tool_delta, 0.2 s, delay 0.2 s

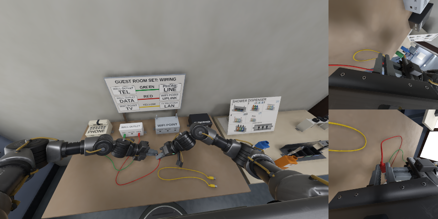R -29 647 264, -66 74 -9, -67 -64 -38, 14. L -55 646 287, 77 62 15, 55 -76 33, 7. Base. Camera 1621, 0 70 71, 100 0 0

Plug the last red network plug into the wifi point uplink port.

R500500500500500500486 L501500498500500500519 B500500500
